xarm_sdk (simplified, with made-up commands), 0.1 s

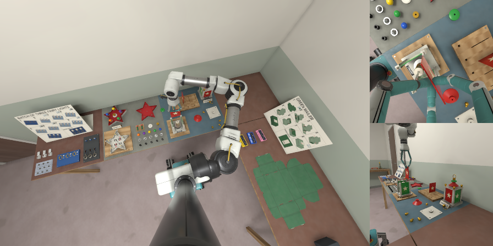R 478 -67 285, 4 0 -100, 49 -87 2, 0, tips 0 -4 199, 6 4 200, -4 3 199. Base. Camera 38 -22 1146, 35 -10 -93, -28 -96 0
arm.set_servo_cartesian([478.4, -67.0, 284.6, 179.1, -2.0, 29.5])
arm.set_gripper_position(0)
arm.move_thumb(0.0, -3.5, 198.8)
arm.move_index(6.5, 4.5, 199.7)
arm.move_middle(-4.2, 2.9, 199.1)
base.move(0.0, 0.0, 0.0)

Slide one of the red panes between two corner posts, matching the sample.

arm.set_servo_cartesian([478.2, -66.6, 284.5, 178.8, -2.3, 30.0])
arm.set_gripper_position(128)
arm.move_thumb(0.0, 15.5, 190.8)
arm.move_index(-18.9, -11.4, 186.9)
arm.move_middle(18.1, -10.5, 187.2)
